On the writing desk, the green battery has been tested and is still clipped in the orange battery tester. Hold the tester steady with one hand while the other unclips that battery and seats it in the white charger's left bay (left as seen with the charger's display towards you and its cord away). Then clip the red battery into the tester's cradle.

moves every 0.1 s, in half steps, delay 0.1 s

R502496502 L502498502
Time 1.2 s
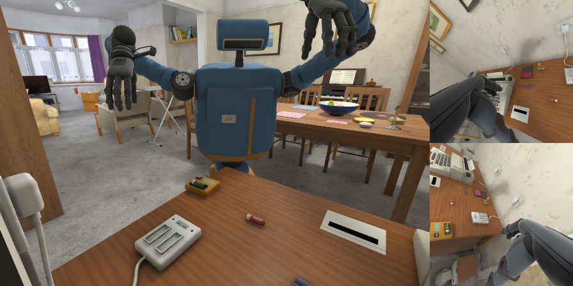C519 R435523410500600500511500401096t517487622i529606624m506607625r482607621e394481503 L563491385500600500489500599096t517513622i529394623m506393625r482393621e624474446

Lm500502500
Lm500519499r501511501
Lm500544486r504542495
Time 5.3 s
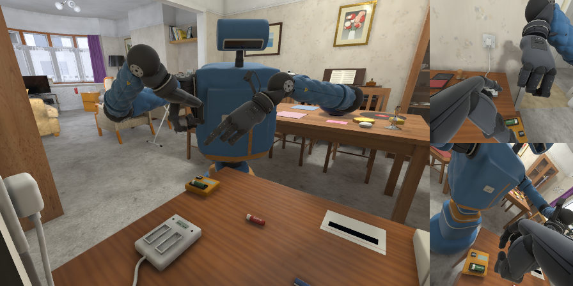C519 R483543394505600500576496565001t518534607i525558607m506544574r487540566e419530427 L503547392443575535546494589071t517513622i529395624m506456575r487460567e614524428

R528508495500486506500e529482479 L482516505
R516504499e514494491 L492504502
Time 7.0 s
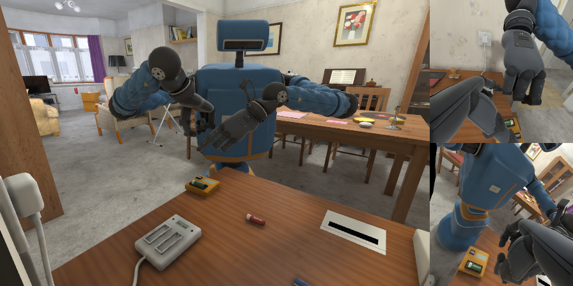C519 R488546393500600500569500573004t517532607i525560609m506544575r487540566e427529421 L500552392442573536548495588071t517513622i529395624m506456575r487460567e610531427

R502552500e515582485 L500552500e488596493
R502544504e513570485 L500544504e492584492
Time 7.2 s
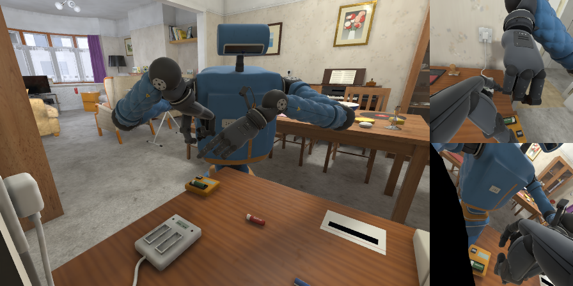C519 R488551393500600501569499573004t517532607i525560609m506544575r487540566e428538420 L500556392442573536547494588071t517513622i529395624m506456575r487460567e609542427

R502538504e509562484 L502536504e492572490
R500536502e507556484 L502536504e492570490
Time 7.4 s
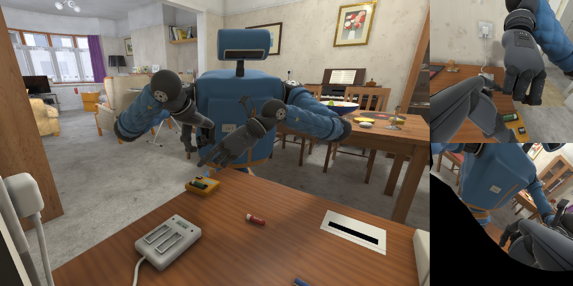C519 R488558392500600501569499573004t517532607i525560609m506544575r487540566e429547418 L500564392442573537547494588071t517513622i529395624m506456575r487460567e608552426

R500536502e505552484 L500536502e492570490
R502534504e503550484 L500536504e490570490
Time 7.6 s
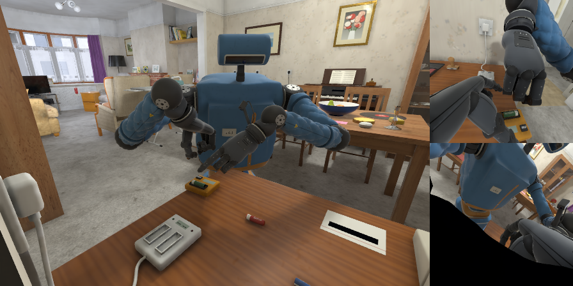C519 R488562392500600501569500573004t517532607i525560609m506544575r487540566e429553417 L500568392442573537547494588071t517513622i529395624m506456575r487460567e608559425

R502530506e501548484 L500532504e488570491
R500522506e501542482 L500520504498500500500e486564489
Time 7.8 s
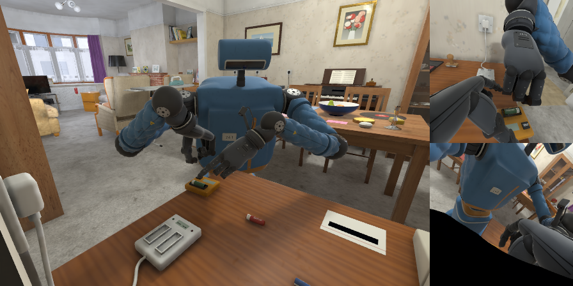C519 R488567392500600501569500573004t517532607i525560609m506544575r487540566e429559415 L500572392442573537548494588071t517513622i529395624m506456575r487460567e607567423

Re503524486 L500506506e486546493
R502496504498500500500 Le490522500
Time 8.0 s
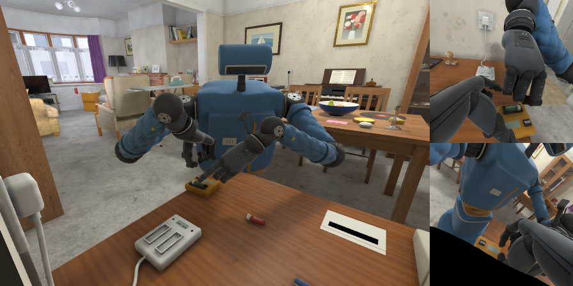C519 R488570393500600501569500573004t517532607i525560609m506544575r487540566e428564414 L500575392442573536547494588071t517513622i529395624m506456575r487460567e605574422

hold
L502498504
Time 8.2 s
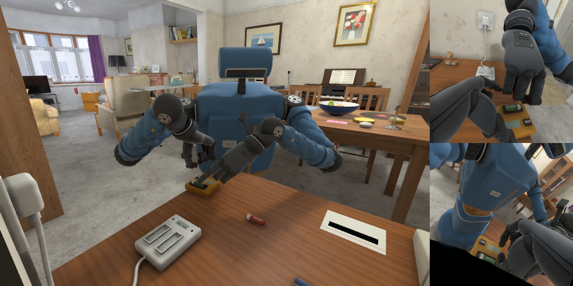C519 R488569393500600500569500573004t517532607i525560609m506544575r487540566e428564413 L500575392442573536547494588071t517513622i529395624m506456575r487460567e604577422

hold
hold
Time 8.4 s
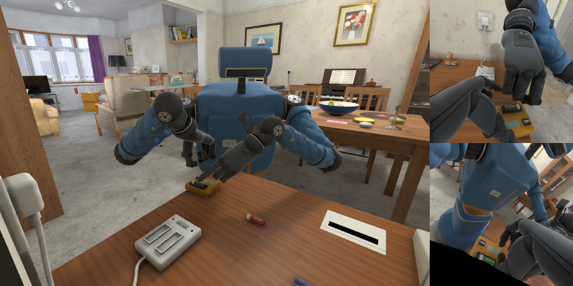C519 R488569393500600500569500573004t517532607i525560609m506544575r487540566e428564413 L500575393442573536547495588071t517513622i529395624m506456575r487460567e604577422

R502506502 L502504502
R502516502e494500504 L502514502
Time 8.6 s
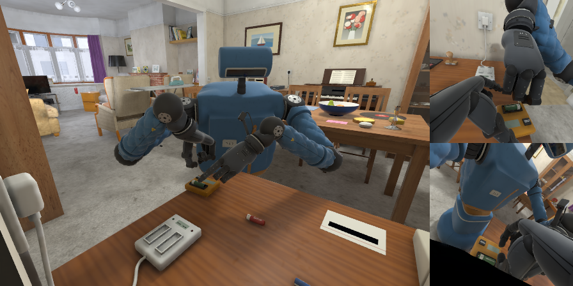C519 R488570393500600500569500573004t517532607i525560609m506544575r487540566e428564413 L500575392442573536547494588071t517513622i529395624m506456575r487460567e604577422

R502526502e486496507 L502532500
R502532502500498500500e484496509 L502550500500500502500
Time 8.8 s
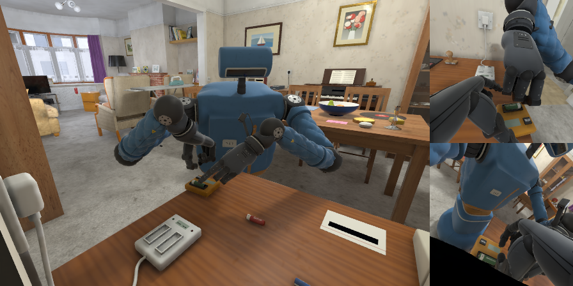C519 R488572393500600500569500573004t517532607i525560609m506544575r487540566e427564414 L500577392442573536548494588071t517513622i529395624m506456575r487460567e604578423

R502530504e488498507 L502548502
R500522502e490498506 L502534502
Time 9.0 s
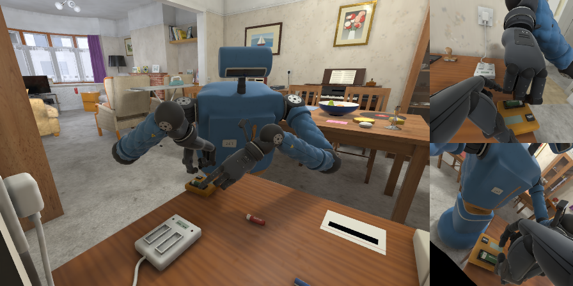C519 R488576393500600500568500573004t517532607i525560609m506544575r487540566e425564415 L500583392442573536548495588071t517513622i529395624m506456575r487460567e605581424

R502512502e494496502 L500520502
R502506502500502500500e496494500 L500510502
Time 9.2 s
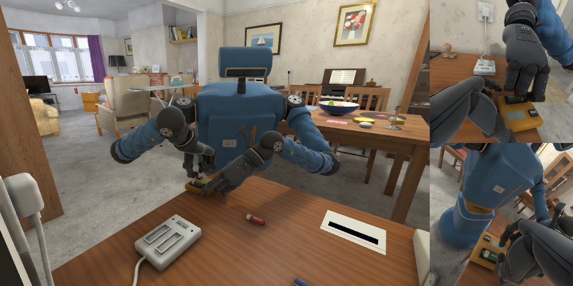C519 R488578393500600500568500573004t517532607i525560609m506544575r487540566e424564416 L500587392442573536548495588071t517513622i529395624m506456575r487460567e605583426

Re498496500
R500498502500500500500
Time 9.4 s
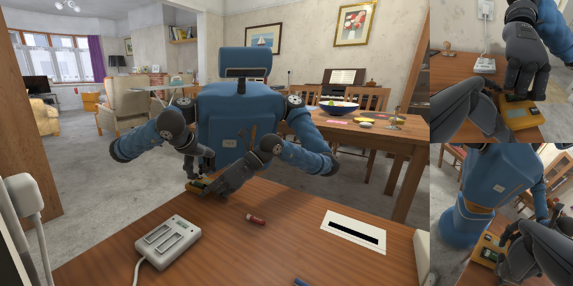C519 R488580393500600500568500573004t517532607i525560609m506544575r487540566e423563416 L500588392442573536548495588071t517513622i529395624m506456575r487460567e605584426

hold
hold
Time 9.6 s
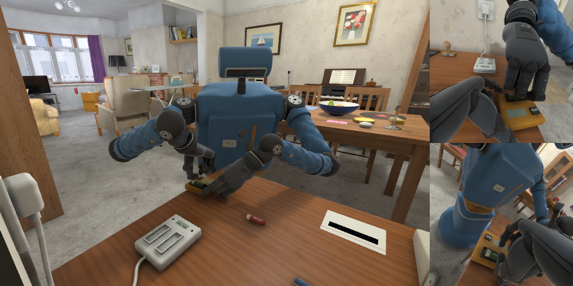C519 R488580393500600500568500573004t517532607i525560609m506544575r487540566e422563416 L500588392442573536548495588071t517513622i529395624m506456575r487460567e605584426

Lt500498500i500504501
Lt500493502i499512502
Lt500488502i499515500
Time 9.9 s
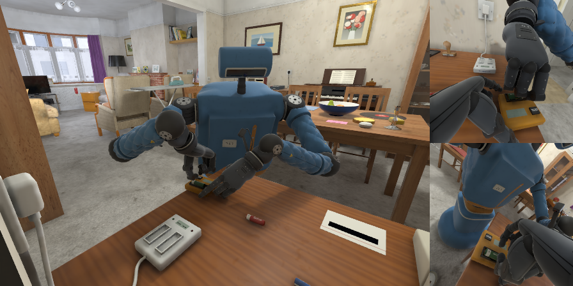C519 R488580393500600500568500573004t517532607i525560609m506544575r487540566e422563416 L500588392442573536548495588071t517513622i529396624m506456575r487460567e605584426

Lt500486502i499510500
Lt500490500i500499500
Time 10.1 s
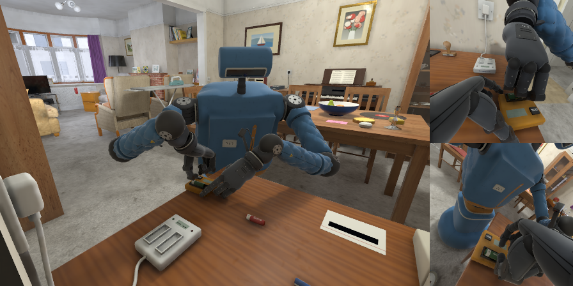C519 R488580393500600500568500573004t517532607i525560609m506544575r487540566e422563416 L500588392442573536548495588060t517508623i528406625m506456575r487460567e605584426

Lt500500501i500505501m500500499
Lt500497501i499515501m500500497r500500497
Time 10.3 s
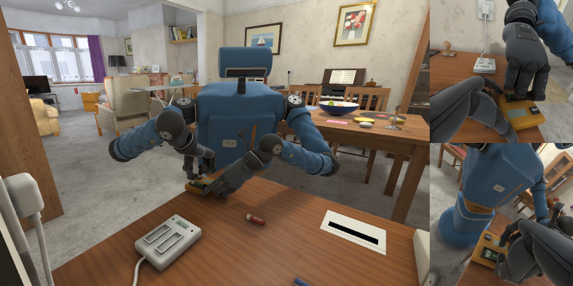C519 R488580393500600500568500573004t517532607i525560609m506544575r487540566e422563416 L500588392442573536548495588055t517503624i528406624m506456575r487460567e605584426

R502496502 L502498502t500495501i498522500
Lt500488502i499516500m500500497r500500497
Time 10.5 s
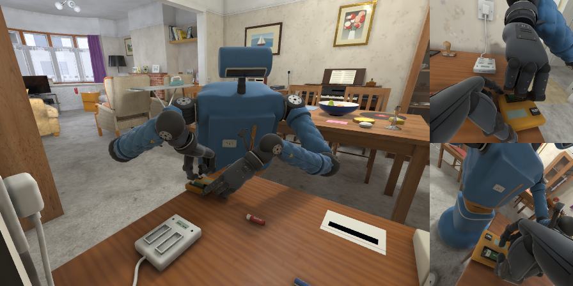C519 R488580393500600500568500573004t517532607i525560609m506544575r487540566e422563416 L500588392442573536548495588054t517503624i528410625m506456574r487460566e605584426

Lt501484502i499515499m500500497r500500497
Lt501483502i499514499m500500497r500500497
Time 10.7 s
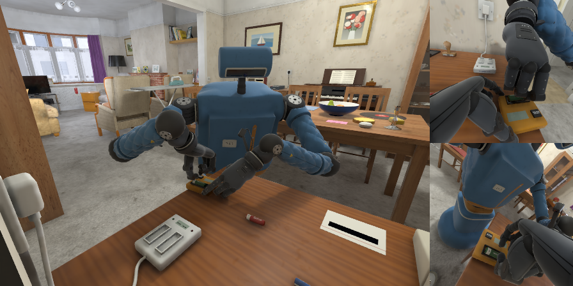C519 R488580393500600500568500573004t517532607i525560609m506544575r487540566e423563416 L500588392441573536548495588054t516505624i527413625m506456572r487460564e605584426

Lm500500497r500500497
Lt501485502m500500497r500500497
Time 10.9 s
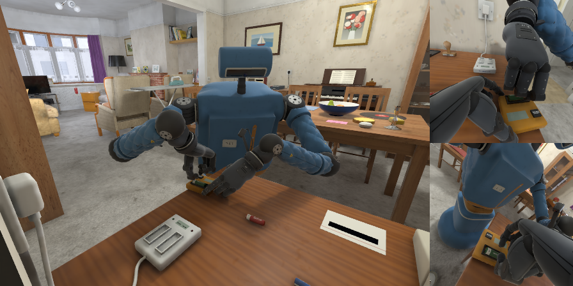C519 R488580393500600500568500573004t517532607i525560609m506544575r487540566e423563416 L500588392442573536548495588053t516503624i527412625m506456570r487460562e605584426

hold
R502502504 Lm500500497r500499497
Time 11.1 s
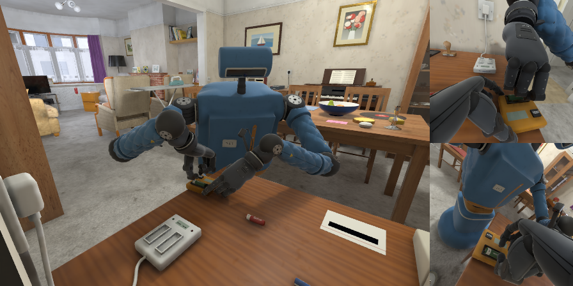C519 R488580393500600500568500573004t517532607i525560609m506544575r487540566e423563416 L500588392442573536548495588053t516503624i527412625m506456568r487460560e605584426

R502508506e496496502
R502516506e492492504 Lm500500497r500499498
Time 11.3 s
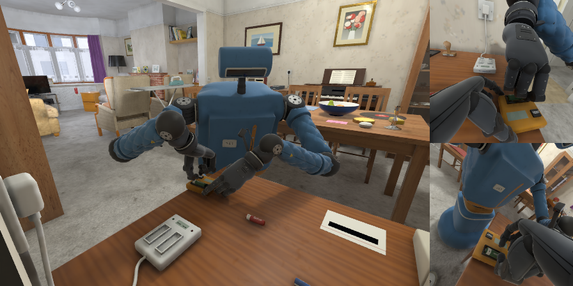C519 R489580393500600500568500573004t517532607i525560609m506544575r487540566e422563416 L500588392442573536548495588053t516503624i527412625m506456567r487459558e605584426

R502522504e492498506
R504522504
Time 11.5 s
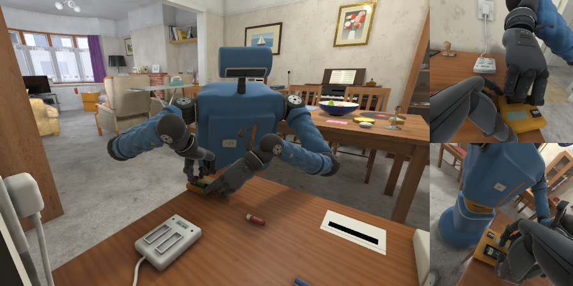C519 R489583394500600501568500573004t517532607i525560609m506544575r487540566e421562417 L500588392442573536548495588053t516503624i527412625m506456565r487458557e605584426

R502516502 Lt502486502m500499499r500499499
R500508502
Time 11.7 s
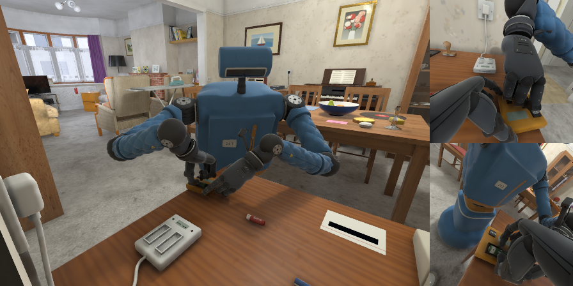C519 R489585394500600500568500573004t517532607i525560609m506544575r487540566e420562418 L500588392442573536548495588053t516503624i527412625m506456564r487458557e605584426

hold
hold
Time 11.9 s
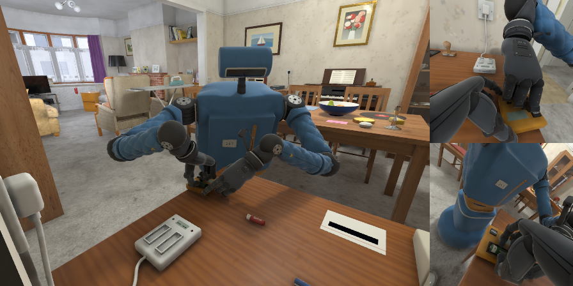C519 R489586394500600500568500573004t517532607i525560609m506544575r487540566e420563418 L500588392442573536548495588053t516503624i527412625m506455564r486457556e605584426

R502498502t500503500i500499500
Rt500506500i500495500
hold
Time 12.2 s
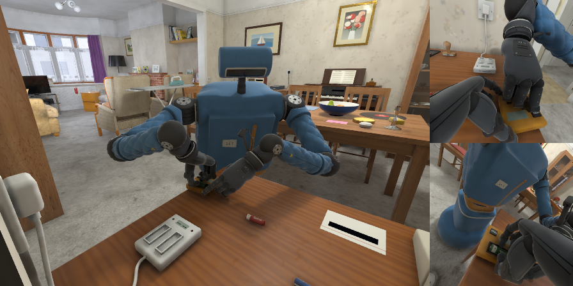C519 R489586394500600500568500573002t517533607i525560609m506544575r487540566e420563418 L500588392442573536548495588053t516503624i527412625m506455564r486457556e605584426

Ri500498500
Rt500501499i500498499m500500499
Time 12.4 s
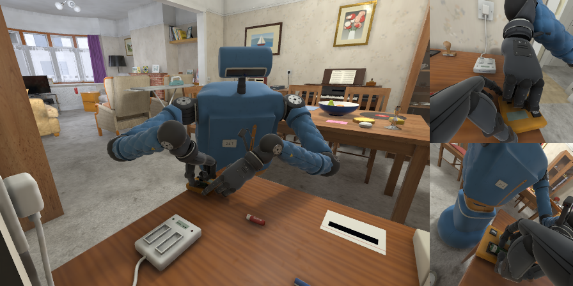C519 R489586394500600500568500573000t517535608i525559610m506544575r487540566e420563418 L500588392442573536548495588053t516503624i527412625m506455564r486457556e605584426

Rt501503497i500496497m500500497r500500498
Rr500500497
Rt501504498m500500497
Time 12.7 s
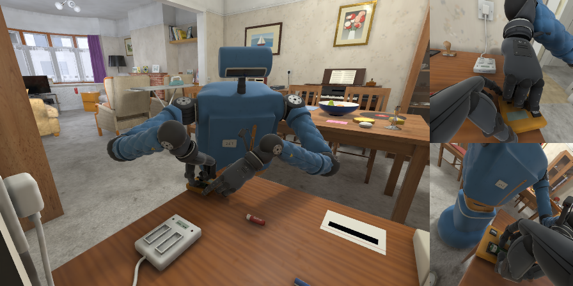C519 R489586394500600501568500573000t517535608i525559609m506544574r487540566e420563418 L500588392442573536548495588053t516503624i527412625m506455564r486457556e605584426

Rm500500497r500500497
hold
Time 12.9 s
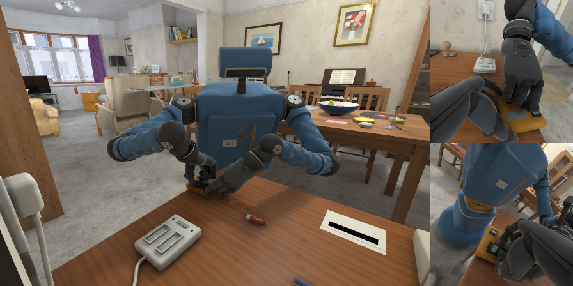C519 R489586394500600501568500573000t517534607i525558609m506544572r487540564e420563418 L500588392442573536548495588053t516503624i527412625m506455564r486457556e605584426

Rm500500497r500500497
hold
Rt500504499m500500497r500500497
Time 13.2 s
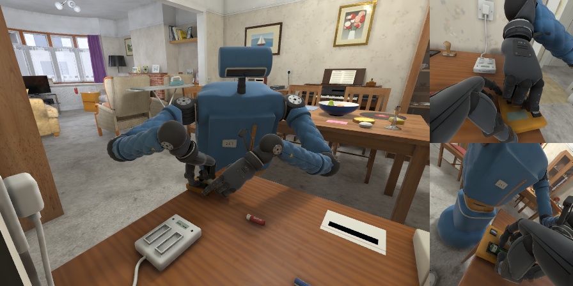C519 R489586394500600501568500573000t517534607i525558609m506544569r487540561e420563418 L500588392442573536548495588053t516503624i527412625m506455564r486457556e605584426

hold
R500496502m500500497r500501498
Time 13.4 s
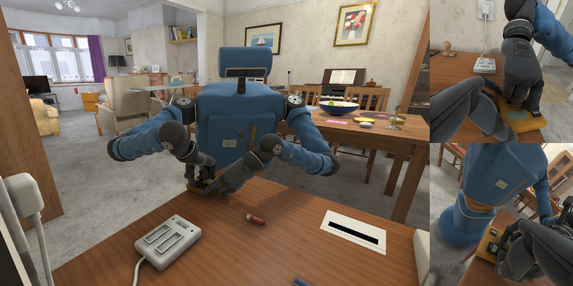C519 R489586394500600501568500573000t517534607i525558609m506544567r487540560e420563418 L500588392442573536548495588053t516503624i527412625m506455564r486457556e605584426

hold
R502494502
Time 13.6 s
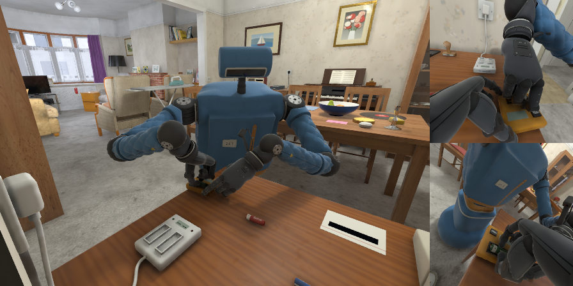C519 R489586394500600500568500573000t517535608i525558609m506544566r487540559e420563418 L500588392442573536548495588053t516503624i527412625m506455564r486457556e605584426

Rr500502499
R502492502
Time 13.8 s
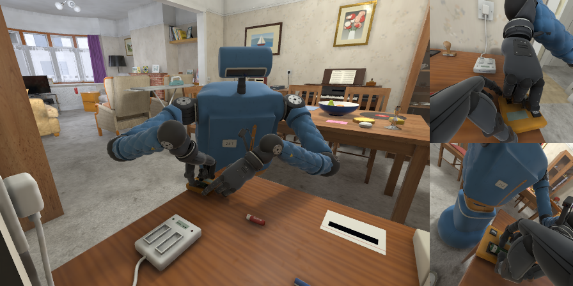C519 R489586394500600500568500573000t517535608i525558609m506544565r487541558e420563418 L500588392442573536548495588053t516503624i527412625m506455564r486457556e605584426

R502488502
R502478502
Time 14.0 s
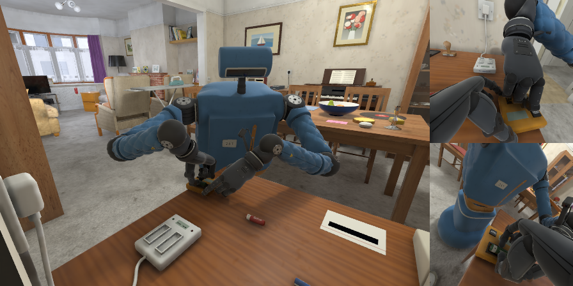C519 R489586394500600500568500573000t517535608i525558609m506544565r487542558e420563418 L500588392442573536548495588053t516503624i527412625m506455564r486457556e605584426

R500464502
R498446490500518500500
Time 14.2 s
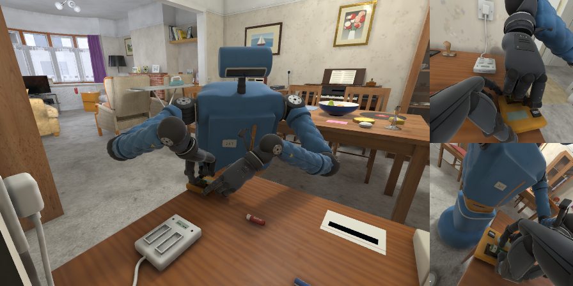C519 R489583394500600501568500573000t517535608i525558609m506544565r486543557e421562417 L500588392442573536548495588053t516503624i527412625m506455564r486457556e605584426

R495434472500540500500
R490442449498554500500
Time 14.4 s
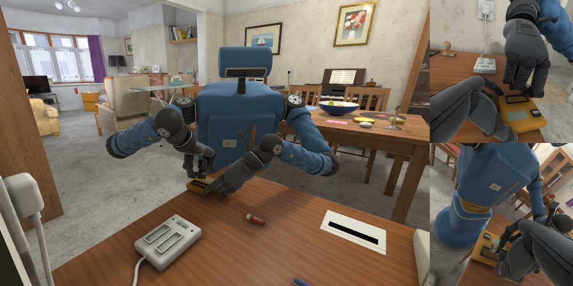C519 R489578393500600501572500569000t517535608i525558609m506544565r486543557e420559417 L500588392442573536548495588053t516503624i527412625m506455564r486457556e605584426

R487460431498560500500
R486476421500562500500
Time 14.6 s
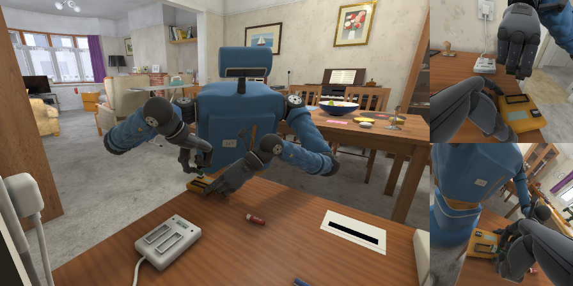C519 R487571385500600500588500548000t517535608i525558609m506544565r486543557e419556417 L500588392442573536548495588053t516503624i527412625m506455564r486457556e605584426

R484486417500562500500e496482500
R484494415498562500500
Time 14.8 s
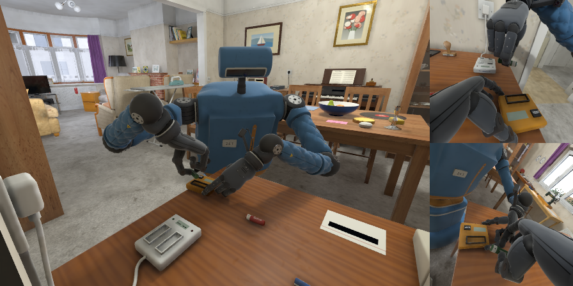C519 R485569378500600501595500531000t517535608i525558609m506544565r486543557e418554417 L500588392442573536548495588053t516503624i527412625m506455564r486457556e605584426

R482498415498562500500
R484500415498562502500
